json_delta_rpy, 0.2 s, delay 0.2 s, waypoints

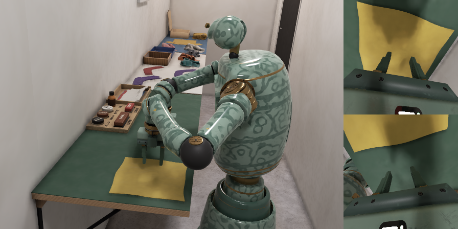R 376 108 54, 0 1 -100, 100 1 0, 50. L 383 275 54, 0 -1 -100, -100 0 0, 50. Base. Camera 233 1378 674, 8 -93 -36, -99 -11 6

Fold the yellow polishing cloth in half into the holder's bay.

{"right": {"position": {"x": 0.1, "y": -0.3, "z": 0.0}}, "left": {"position": {"x": 0.3, "y": -0.1, "z": 0.2}, "rotation": {"roll": 0.4, "pitch": -0.6, "yaw": 0.0}}, "base": {"forward": -0.2, "left": 68.6, "turn_left": 0.1}}
